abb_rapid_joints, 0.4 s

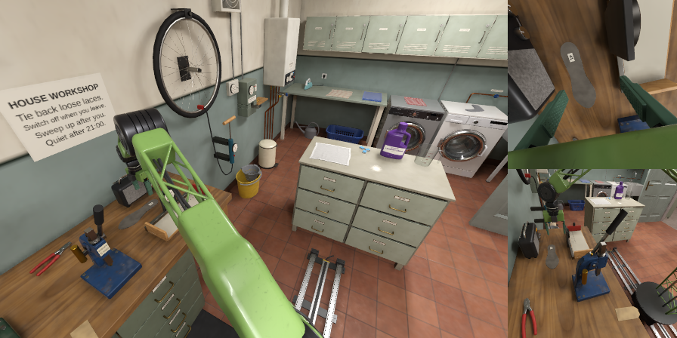R joints -3 62 65 0 53 68, 1085 45 170, 0 0 -100, -91 -42 0, 92. Torso joints 845. Camera 9 140 924, 65 -51 -56, -62 -78 0
MoveAbsJ [-2.5,61.8,65.0,-0.1,53.2,68.0], vmax, fine, tool0;
g_MoveTo 92.1;
Set_torso [844.9];

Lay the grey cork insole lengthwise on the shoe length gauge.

MoveAbsJ [-7.3,65.6,60.5,0.0,54.0,72.9], vmax, fine, tool0;
g_MoveTo 103.7;
